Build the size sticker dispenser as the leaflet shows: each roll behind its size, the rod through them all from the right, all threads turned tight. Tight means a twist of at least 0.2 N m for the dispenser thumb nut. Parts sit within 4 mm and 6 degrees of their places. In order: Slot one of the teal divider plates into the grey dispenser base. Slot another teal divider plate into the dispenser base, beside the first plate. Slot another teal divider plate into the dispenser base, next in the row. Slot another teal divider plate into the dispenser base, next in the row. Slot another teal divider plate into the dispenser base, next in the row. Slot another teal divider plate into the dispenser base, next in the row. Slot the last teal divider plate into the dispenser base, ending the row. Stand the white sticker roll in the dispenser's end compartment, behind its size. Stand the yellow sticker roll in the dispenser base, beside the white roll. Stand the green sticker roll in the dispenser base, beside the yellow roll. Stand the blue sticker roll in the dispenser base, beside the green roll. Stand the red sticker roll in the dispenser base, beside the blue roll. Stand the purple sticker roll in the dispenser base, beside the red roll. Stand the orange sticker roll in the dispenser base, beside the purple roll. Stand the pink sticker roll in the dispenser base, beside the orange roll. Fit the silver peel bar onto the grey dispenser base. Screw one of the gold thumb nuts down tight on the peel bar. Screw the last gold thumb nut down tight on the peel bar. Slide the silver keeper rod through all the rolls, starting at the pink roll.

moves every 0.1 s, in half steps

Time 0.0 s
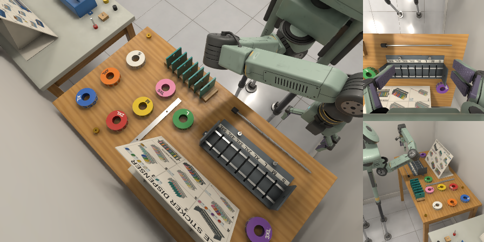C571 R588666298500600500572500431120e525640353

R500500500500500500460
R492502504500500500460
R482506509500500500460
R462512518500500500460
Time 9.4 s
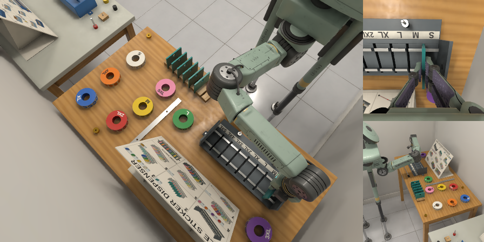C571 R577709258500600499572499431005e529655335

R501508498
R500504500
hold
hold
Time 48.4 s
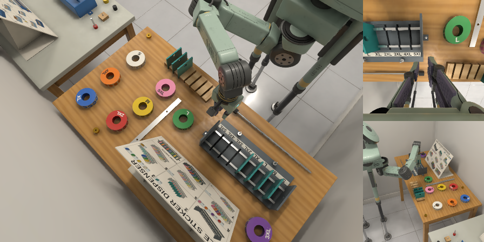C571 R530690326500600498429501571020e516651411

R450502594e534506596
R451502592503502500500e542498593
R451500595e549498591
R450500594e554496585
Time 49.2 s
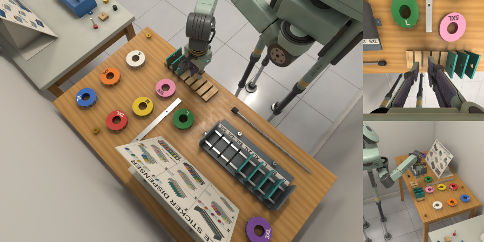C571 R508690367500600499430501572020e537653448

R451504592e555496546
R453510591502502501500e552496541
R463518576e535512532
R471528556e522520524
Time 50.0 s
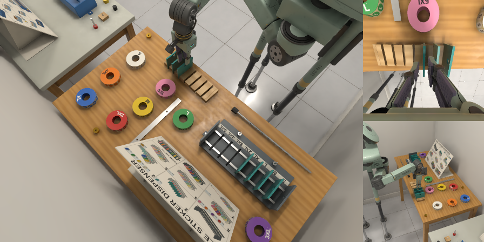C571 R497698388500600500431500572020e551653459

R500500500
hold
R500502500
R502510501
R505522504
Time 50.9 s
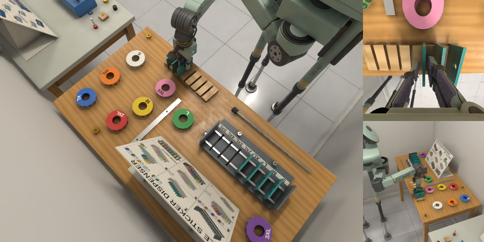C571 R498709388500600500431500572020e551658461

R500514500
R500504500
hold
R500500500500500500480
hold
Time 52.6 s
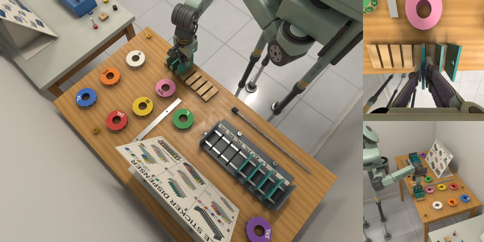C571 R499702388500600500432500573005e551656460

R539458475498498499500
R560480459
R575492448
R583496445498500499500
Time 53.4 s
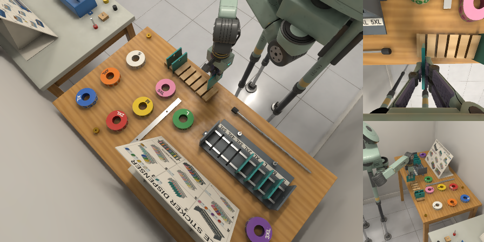C571 R532697365501600498430502571005e550647455

R573500423e432506451
R562500417497500497500e426496433
R552498408496498499500e420496415
R541498404496498499500e416504401
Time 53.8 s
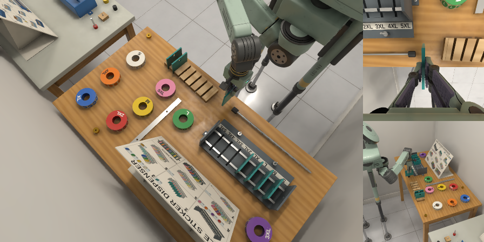C571 R545697346501600496429504570005e534646440

R528500401e418512389
R518500395497500497500e430506384
R508498391496498499500e440514382
R498498394496498499500e456512390
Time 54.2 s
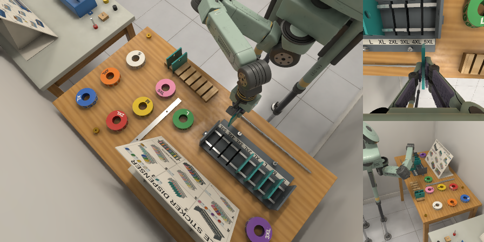C571 R548697323503600495429506570005e518648414

R494500395496500499500e474498400
R489500394494500500500e477512397
R489498394e478526395
R489502402497498500500
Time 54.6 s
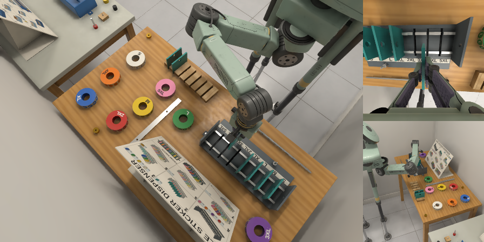C571 R547697300504600493428508569005e513651391

R492508420497498500500
R495514441
R496522468
R496528489497500500500
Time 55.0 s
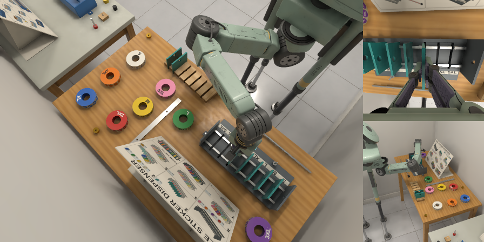C571 R546700290504600492428508569005e513652379

R498518499
hold
hold
R497500500
R497502500502500501500
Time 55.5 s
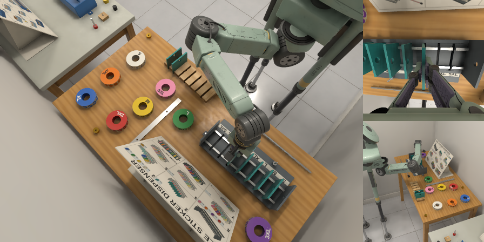C571 R545702289504600491428509569005e512653379

R499504502500502503500
R499508502
R499510502
R499510502
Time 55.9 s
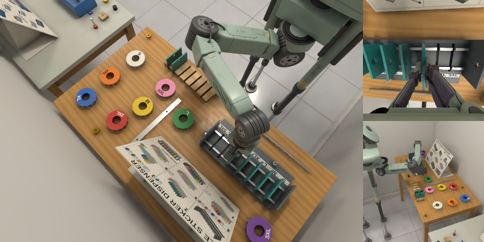C571 R545704290503600491428508569005e512653379

R500510500
R500510500
R500510500502500501500
R502508501
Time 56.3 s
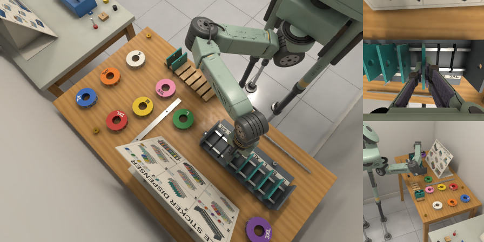C571 R545706290502600492428507569005e512654379

R502508501503500503500
R503506500505500504500
R503504500506500505500
R503504497507500504500
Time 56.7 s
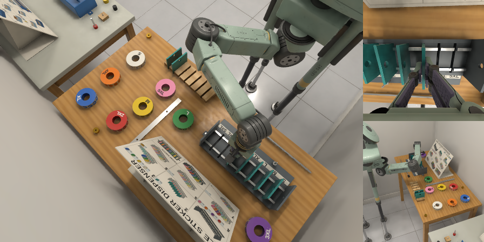C571 R546707289500600494428504570005e512653377

R503506497509500502500
R503508497507500501500
R501510498504500501500
R501510498503500500500
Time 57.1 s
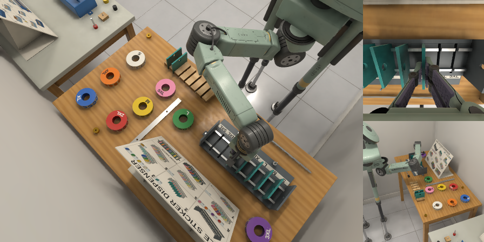C571 R546709289498600499428499570005e513652373

R498508499
hold
R500502500
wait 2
R500502500500500500514
hold
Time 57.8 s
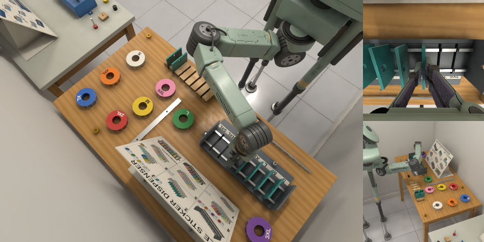C571 R546710289499600500428499570005e513653373

hold
hold
hold
hold
hold
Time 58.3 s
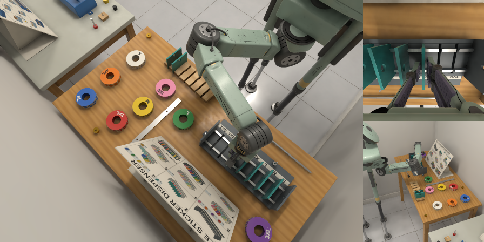C571 R546710289499600500428499570019e513653373

R500500500
hold
hold
R500486500
R500470500
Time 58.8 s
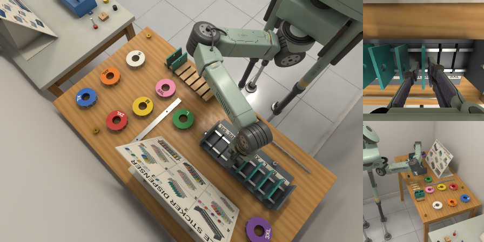C571 R546709289499600500428499570020e513652373

R497446503
R494428510
R483426533
R472438555
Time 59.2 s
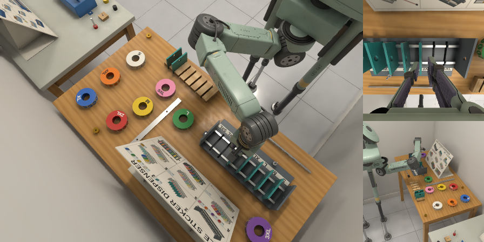C571 R544695292499600500428500570020e515646377

R461462574e494500576
R455482588e494512589
R453494594e497520597
R454500592503502500500
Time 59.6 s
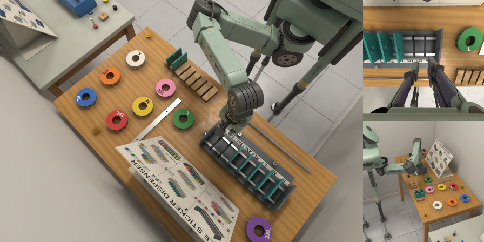C571 R536690308499600499428500570020e514648396

R451502592
R451502592
R453500591e527510598
R453500594501502498500e540498599
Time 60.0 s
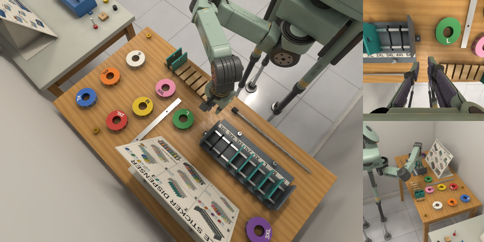C571 R525690328499600500429499570020e518652418

R454500592e539508590
R451500592e546504585
R451500592e554494579
R453500591e553500573
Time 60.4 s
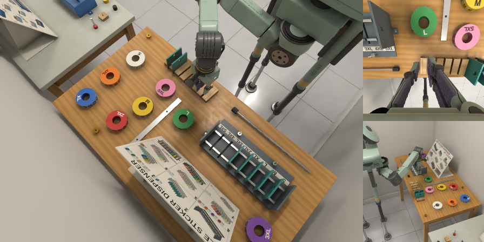C571 R513689351500600500430500571020e528653437

R451500592e558490565
R451500592500502500500e556496558
R454500592e548508551
R453502594e552494544
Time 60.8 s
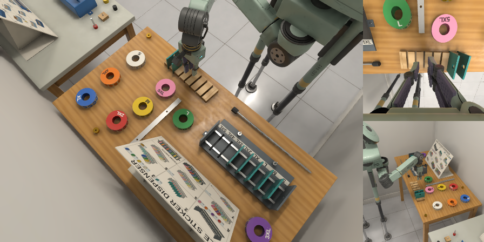C571 R503689372500600499430501572020e540653451

R453504591503502500500e547490534
R456508586
R462520573
R471528554e523508519
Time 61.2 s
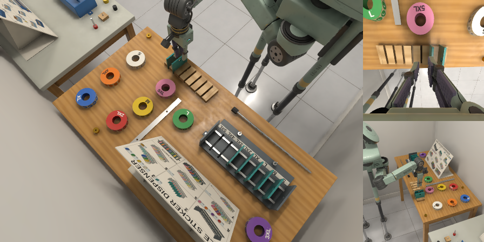C571 R493692390500600500431500572020e548655458

R483532530e522488511
R494528510e515488504
R499518502
hold
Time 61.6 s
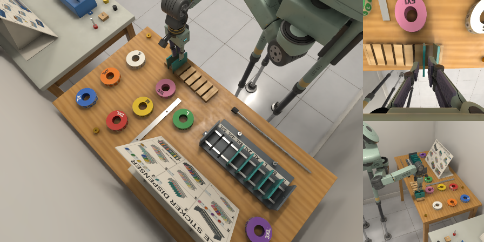C571 R491698394500600500431500572020e551653459

hold
R502510501
R503524503499502502500
R503540503
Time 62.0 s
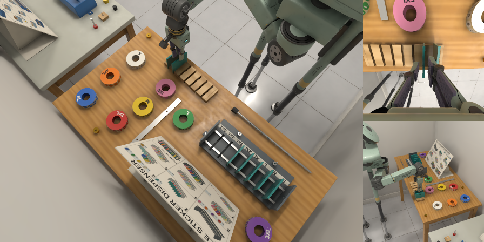C571 R491699394500600500431500572020e552655460

R502550501
R500544500
R501530498
R500516500
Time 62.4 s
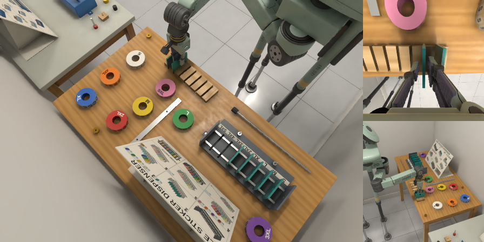C571 R491709395500600500431500573020e552659462

hold
hold
R502498501500500500480
hold
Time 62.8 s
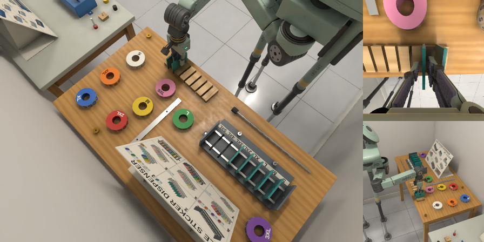C571 R491710395499600500431500573018e552659462

R500500500
hold
hold
hold
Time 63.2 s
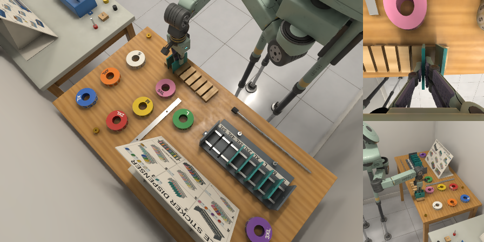C571 R491710395499600500431500573006e552659462

hold
hold
hold
hold
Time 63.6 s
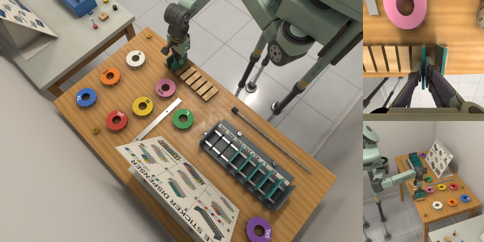C571 R491710395499600500431500573005e552659462

R500486500
R501468498
R501442496
R503420490
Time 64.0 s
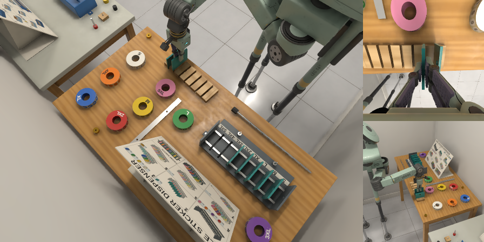C571 R492700394499600500431500573005e552656461

R512410476498498499500
R519410459
R526424441e476468469
R533442426498498499500e466480466
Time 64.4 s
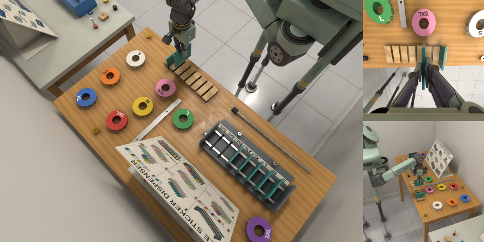C571 R497682384499600499431500572005e549647455

R540468416497498497500e460490464
R542488410e457494461
R544496404497500497500e454496456
R544500404e449500452
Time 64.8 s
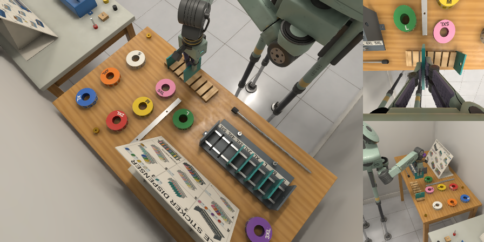C571 R506679363501600498430502572005e540645446

R544500404496498499500e448502446
R543500405e448504441
R544500407e449504433
R543500405497498497500
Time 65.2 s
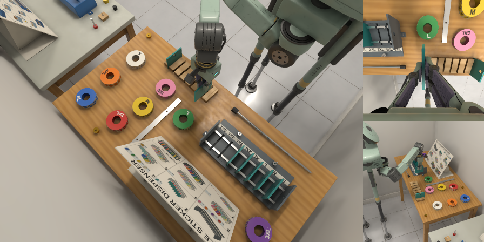C571 R515679345501600496430503571005e529645432

R543500405
R544500404496500499500e472480424
R544500404e461504415
R544502404496498499500e464506409
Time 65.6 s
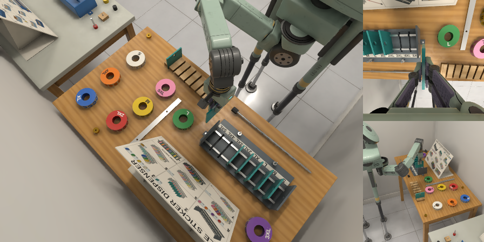C571 R526679321502600494429506570005e521642414

R543508405e474500413
R541516411497498500500e472518412
R536540423496498499500e473532423
R527566437e480532446
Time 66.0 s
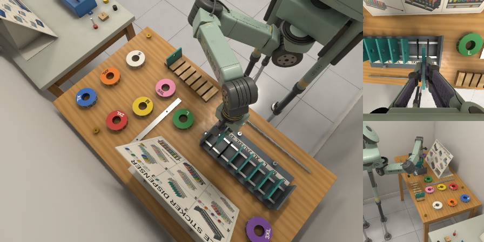C571 R534684305503600493428507569005e515645395

R521578453496500499500e484530463
R517582467e485534477
R507564482
R501540496
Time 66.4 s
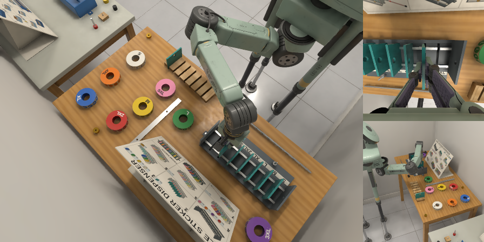C571 R537701297504600492428508569005e512652388

R499518502
hold
hold
hold
R499500502499500502500
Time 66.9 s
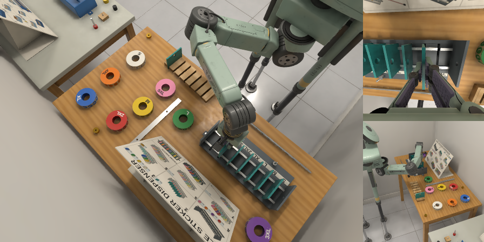C571 R537702297504600491428509569005e512653389

R500502503496500505500
R500504503498502506500
R499506502
R500510500
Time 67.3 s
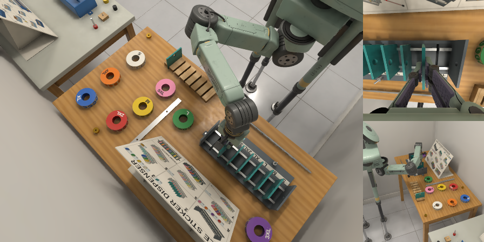C571 R537704297501599490429507570005e512652390

R500512500
R499510502
R499510502
R499510502
